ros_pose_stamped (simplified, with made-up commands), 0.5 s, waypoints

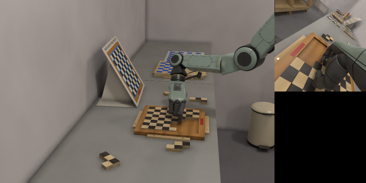R 553 99 22, -1 0 -100, -51 86 1, 19, tips 22 29 129, 23 83 131, 8 52 89, -13 48 79. Base. Camera -224 1290 660, 62 -71 -34, -75 -66 0
pose: {position: {x: 0.5527, y: 0.0991, z: 0.0218}, orientation: {x: 0.265, y: -0.964, z: -0.003, w: 0.006}}
gripper: {position: 0.0191}
thumb: {thumb_x: 0.0220, thumb_y: 0.0294, thumb_z: 0.1286}
index: {index_x: 0.0226, index_y: 0.0831, index_z: 0.1305}
middle: {middle_x: 0.0080, middle_y: 0.0522, middle_z: 0.0891}
ring: {ring_x: -0.0133, ring_y: 0.0485, ring_z: 0.0792}
base: {forward: 0.0000, left: 0.0000, turn_left: 0.000}

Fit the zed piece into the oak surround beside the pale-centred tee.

pose: {position: {x: 0.5430, y: 0.1192, z: 0.0532}, orientation: {x: 0.129, y: -0.992, z: -0.007, w: 0.003}}
gripper: {position: 0.0190}
thumb: {thumb_x: 0.0217, thumb_y: 0.0290, thumb_z: 0.1285}
index: {index_x: 0.0226, index_y: 0.0832, index_z: 0.1304}
middle: {middle_x: 0.0081, middle_y: 0.0522, middle_z: 0.0894}
ring: {ring_x: -0.0133, ring_y: 0.0486, ring_z: 0.0785}
base: {forward: -0.0002, left: 0.0000, turn_left: 0.000}
